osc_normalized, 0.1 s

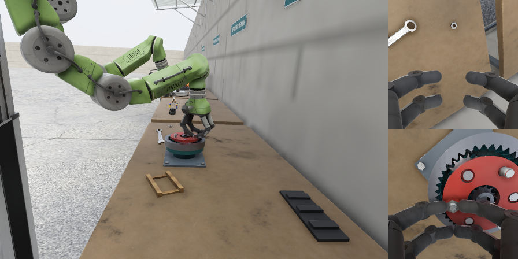R 552 -31 86, 8 7 -99, -66 75 0, 12, tips 18 -14 130, 18 14 131, -18 8 128, -18 -8 128. L 545 344 195, 40 13 -91, 59 72 37, 30, tips 18 23 131, 18 -23 131, -18 -22 131, -18 22 131. Base. Camera 257 -848 346, 31 91 -26, 95 -31 5

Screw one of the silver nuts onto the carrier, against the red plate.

[0.008, -0.025, 0.000, 0.000, -0.001, -0.356, 1.00, 0.000, 0.006, -0.004, 0.000, -0.006, -0.003, 0.000, -0.007, -0.003, 0.000, 0.000, 0.000, 0.000, 0.000, 0.000, 0.000, 0.000, 0.000, 0.53, 0.000, 0.000, 0.000, 0.000, 0.000, 0.000, 0.000, 0.000, 0.000, 0.000, 0.000, 0.000, 0.000, 0.000, 0.000]
